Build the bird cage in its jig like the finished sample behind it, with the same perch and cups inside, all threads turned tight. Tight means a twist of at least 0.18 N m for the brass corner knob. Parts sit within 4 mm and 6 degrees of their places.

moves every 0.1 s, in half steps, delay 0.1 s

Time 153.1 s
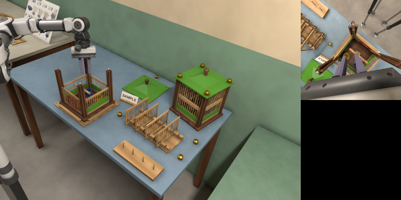C539 R436666498503596473401500488024e349622522

R607536469501550498500
R607536469501552498500
R607534469501552498500
R607534469501550498500
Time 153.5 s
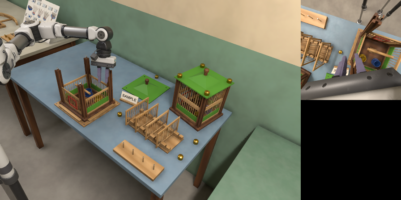C539 R458673491493596474403500523024e376624523

R607534469501550498500
R609536470501550498500
R607536471501546498500
R597540474501536498500
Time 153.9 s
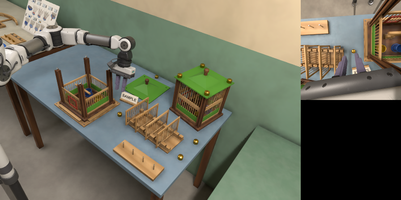C539 R479680485485596477416500555024e402627515

R582540479501524498500
R556540487500512500500
R532536495
R513524500501500498500
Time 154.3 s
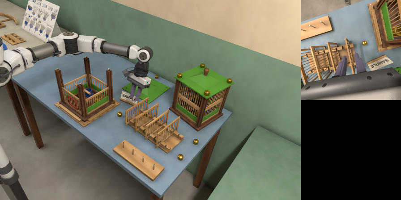C539 R494688481482596480426500567024e415630507

hold
hold
hold
hold
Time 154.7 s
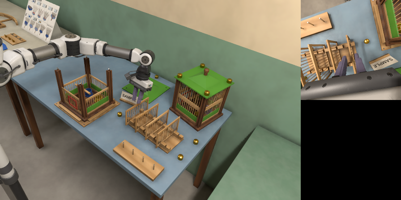C539 R495690481483596480426501567024e415630507

R500514500
R502530501
R502542501
R502542501
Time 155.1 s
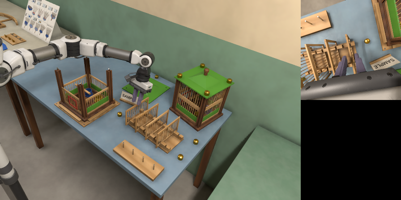C539 R495695481483596480426500567024e416632506

R500534500
R500524500502500501500
R500512500
R500506500
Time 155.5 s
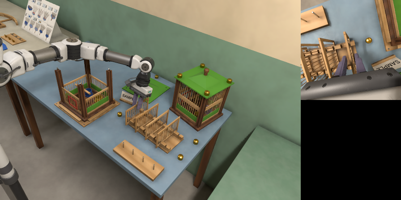C539 R495700481482597481426500567024e416635506

hold
R500500500500500500476
hold
hold
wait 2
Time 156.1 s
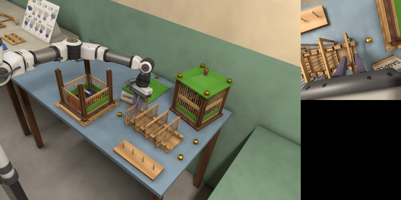C539 R495700481482597481426500567017e416635506

hold
hold
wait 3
R500474500
R500444500
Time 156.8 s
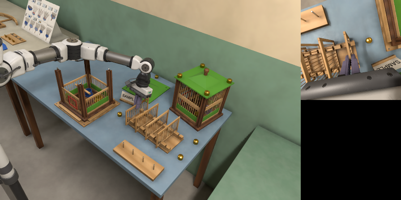C539 R495700481482597481426500567005e416634506

R499410502
R500392500
R500382500500498500500
R497382501500494500500
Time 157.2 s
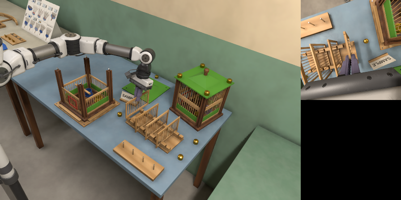C539 R495682481483597481426500567005e416624507

R492384505500480500500
R486386510500462500500
R476392519498448499500e456428520
R464398529498440499500e439428526
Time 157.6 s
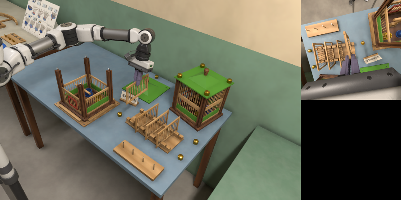C539 R493659482487597478415500553005e411612509

R449408541500436500500e422436531
R438420547499436502500e409452532
R430436557497436501500
R423448563498436499500
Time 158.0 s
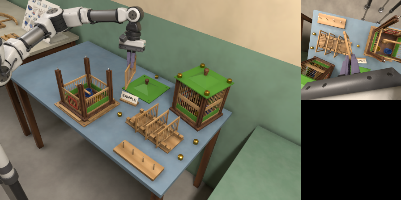C539 R483641491497597474401500512005e393601516

R417462569500436500500
R414472570500436500500
R412480570500436500500
R411482572500436500500e387496505
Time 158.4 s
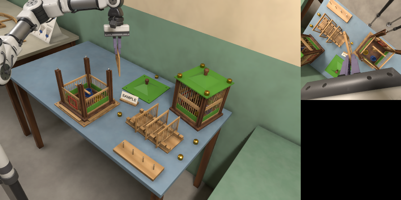C539 R466634504509596475405500468005e369597520

R411484572500436500500
R414490570499438502500
R424508561500450500500
R439528550500466500500
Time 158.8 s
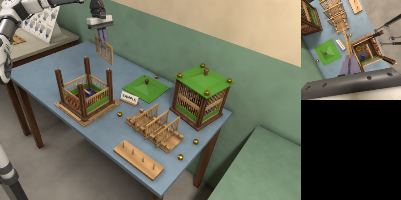C539 R449631518518596481428500431005e349596518

R463542531500482500500
R484538513499492502500
R497524503
hold
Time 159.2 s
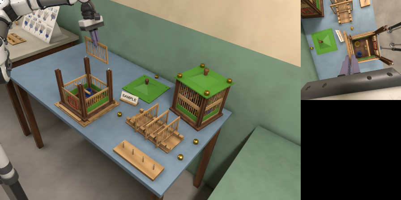C539 R442638524520596483437500422005e343600518

hold
hold
R500514500
R500526500
R500530500
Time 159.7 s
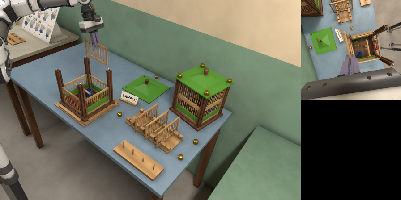C539 R442640524520597483437500423005e342601518

R500522500
R500516500
R500514500
R500512500
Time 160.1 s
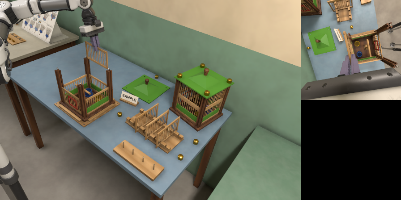C539 R442645524520596483437500423005e342603519

R500510500
hold
R500502500
hold
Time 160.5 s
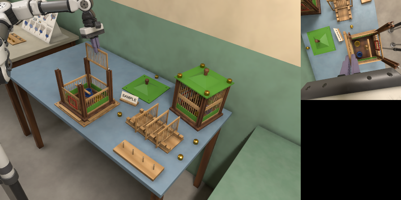C539 R442646524520596483437500423005e342603519

hold
R500522500
R500544500
R500564500
R500570500
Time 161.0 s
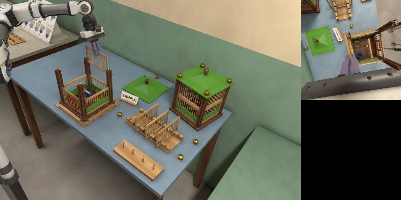C539 R442654524520596483437500423005e341607519

R500568500
R500560500
R500548500
R500540500
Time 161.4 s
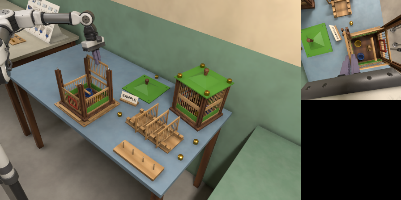C539 R442666524520596483437500423005e341613520

R500528500
R500520500
hold
hold
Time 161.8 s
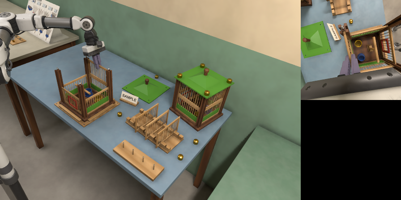C539 R442670524520596483437500423005e341615520

hold
R500502500498500499515
hold
hold
R500502500
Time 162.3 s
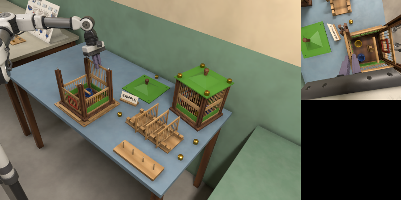C539 R442670524520596482437499423020e341615520

hold
hold
hold
hold
R500472500
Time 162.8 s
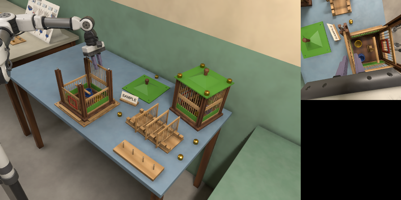C539 R442670524521596482437499423020e341615520

R503442499500498500500
R514412492502492501500
R529408479500484500504
R556434459500468500500
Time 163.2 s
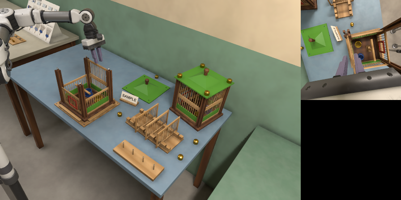C539 R445656522521596484441500419020e343607520

R578472444500454500500
R591508433500448500500
R593528434500444500500
R590542435500444500500
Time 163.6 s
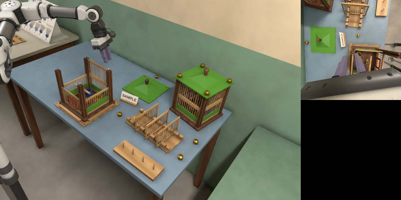C539 R461655510525597492471499404024e356600520

R588544437500442500500
R588544437501442498500
R588542437501442498500
R588542437500444500500
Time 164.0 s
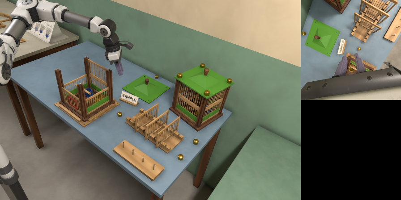C539 R479663497526597502510499401024e376595518

R588544437500444500500
R588544437501442498500
R586542436501442498500
R583544437500442500500
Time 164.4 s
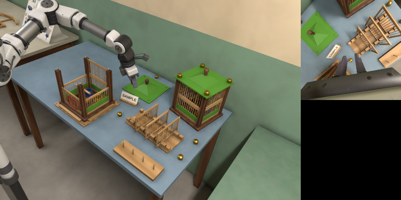C539 R496672484523597511547499412024e401596511

R580550440500446500500
R566560450500456500500
R548566462501470498500
R528560481501484498500
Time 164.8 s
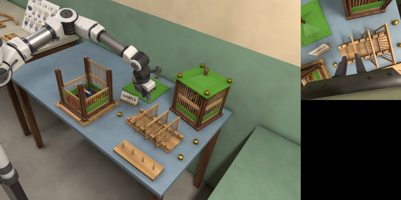C539 R509684474517597518572500430024e420602500

R512546490501492498500
R503526499
hold
hold
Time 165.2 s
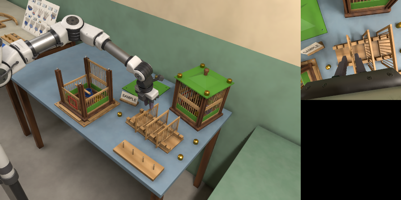C539 R511690473517597519574500433024e423606499

hold
R501514498
R501530498
R501542498
R500542500
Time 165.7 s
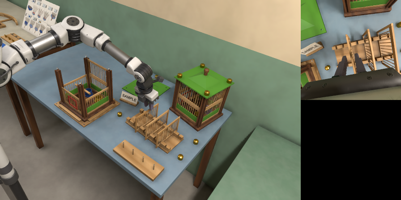C539 R511694473517597519574500433024e424608499

R500534500
R500526500498502499500
hold
R499504502500500500500
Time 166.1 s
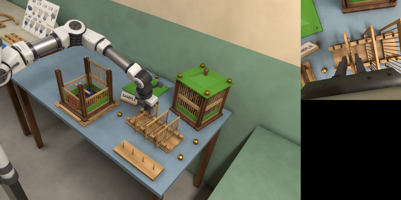C539 R511700472518597518574499432024e424612499

hold
R500500500500500500476
hold
hold
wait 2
